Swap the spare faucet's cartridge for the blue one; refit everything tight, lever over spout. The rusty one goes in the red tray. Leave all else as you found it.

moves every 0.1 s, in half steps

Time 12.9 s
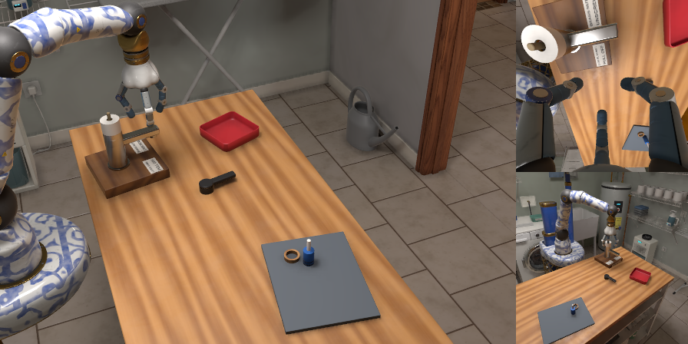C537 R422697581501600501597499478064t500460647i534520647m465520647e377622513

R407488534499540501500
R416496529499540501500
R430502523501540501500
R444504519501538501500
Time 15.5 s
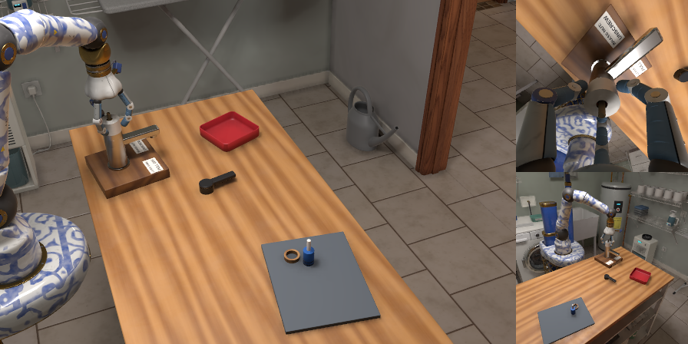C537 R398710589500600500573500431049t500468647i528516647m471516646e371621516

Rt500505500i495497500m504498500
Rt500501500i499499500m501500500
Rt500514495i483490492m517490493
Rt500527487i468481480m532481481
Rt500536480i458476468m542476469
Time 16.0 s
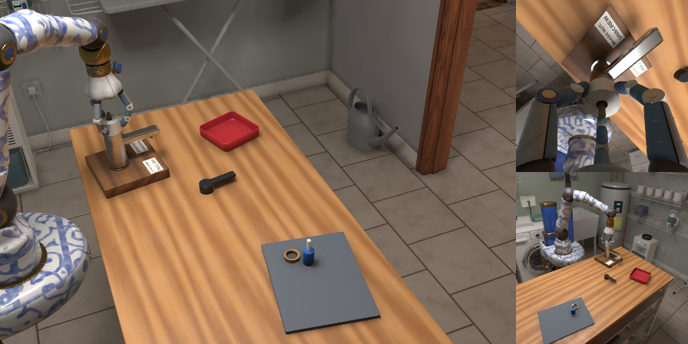C537 R398710589500600500573500431042t500472646i524514646m474515646e371621516

Rt500534480i460477469m541477470
R501496499
R501494499m540477471
R500488500t500532482i460476470
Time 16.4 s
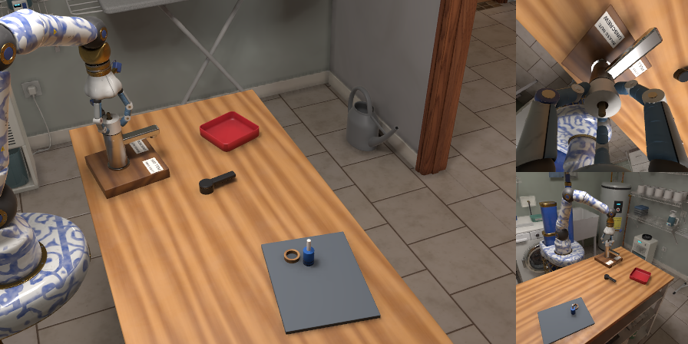C537 R398710589500600500573500431041t500473645i524515646m474515646e370621516

R500480500
R500482500
R500490500
hold
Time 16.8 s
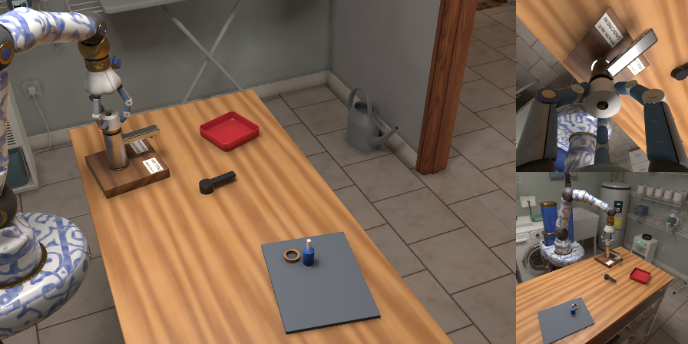C537 R398707589500600500573500431041t500473645i524515646m474516646e370620516

R500498500
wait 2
R500486500500510500500
R500470500500520500500
R499452499500524500500
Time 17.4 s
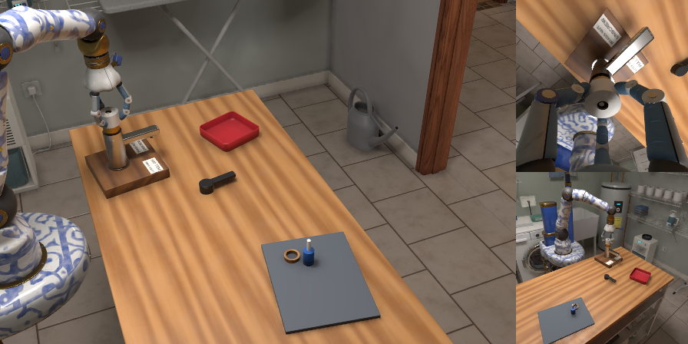C537 R398704589500600500568500427041t500473645i524515646m474516646e369620515

R501440499500522500500
R508442491499522501500
R518456484499524501500
R538478467500524500500
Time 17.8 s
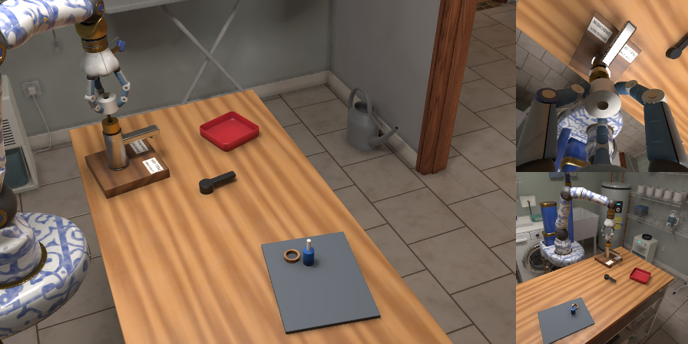C537 R399693588500600500555500416041t500473645i524515646m474516646e367619513

R559496451500522500500
R574508437500522500500
R581512430500524500500
R583516427500524500500
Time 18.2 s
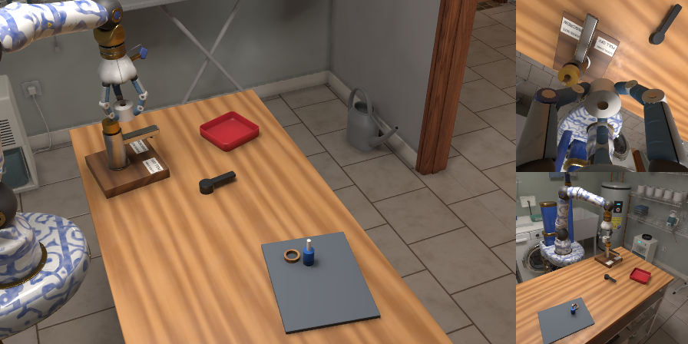C537 R414693576500600501540501408041t500473645i524515646m474516646e366619510

R583524427499522499500
R578540433499522499500
R567558442499522499500
R552580455499524499500
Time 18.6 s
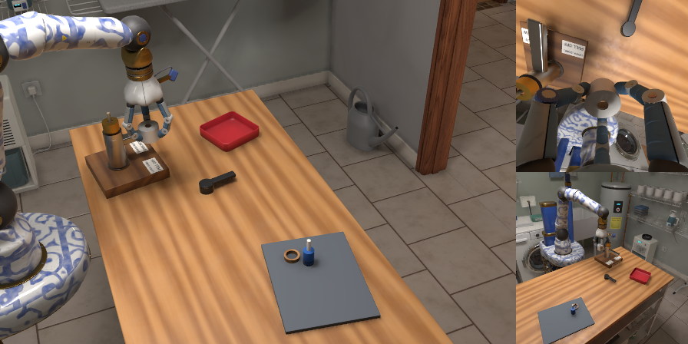C537 R430701562500600500525500403041t500473645i524515646m474516646e371619508

R537596469499524499500
R519604485500522500500
R507604495501522499500e543516509
R501598499500522497500
